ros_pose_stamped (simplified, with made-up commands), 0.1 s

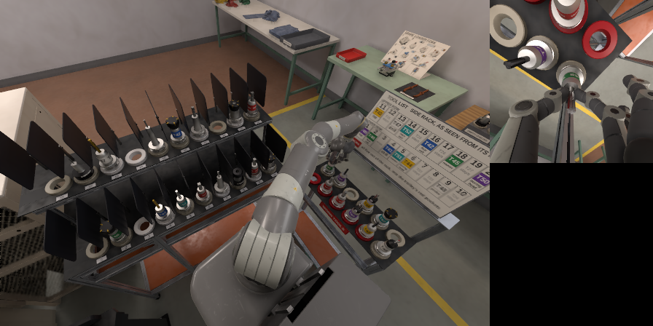R 214 -741 958, 0 0 -100, 91 41 0, 5, tips 0 -16 175, 30 95 176, 0 13 177, -30 99 174. Base. Head -40 52. Camera -2 107 1842, 47 -40 -79, -64 -77 0
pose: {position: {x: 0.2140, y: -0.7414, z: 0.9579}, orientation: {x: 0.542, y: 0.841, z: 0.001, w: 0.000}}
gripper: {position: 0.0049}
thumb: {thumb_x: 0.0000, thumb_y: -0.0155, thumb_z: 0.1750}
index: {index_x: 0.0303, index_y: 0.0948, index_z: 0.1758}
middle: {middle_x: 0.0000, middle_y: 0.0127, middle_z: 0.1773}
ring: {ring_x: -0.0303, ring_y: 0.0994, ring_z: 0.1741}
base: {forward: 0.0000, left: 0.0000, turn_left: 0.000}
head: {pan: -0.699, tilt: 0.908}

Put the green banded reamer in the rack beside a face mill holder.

pose: {position: {x: 0.2133, y: -0.7411, z: 0.9607}, orientation: {x: 0.541, y: 0.841, z: 0.001, w: -0.001}}
gripper: {position: 0.0000}
thumb: {thumb_x: 0.0000, thumb_y: 0.0082, thumb_z: 0.1631}
index: {index_x: 0.0303, index_y: 0.0942, index_z: 0.1758}
middle: {middle_x: 0.0000, middle_y: -0.0246, middle_z: 0.1554}
ring: {ring_x: -0.0303, ring_y: 0.0949, ring_z: 0.1760}
base: {forward: 0.0002, left: 0.0000, turn_left: 0.000}
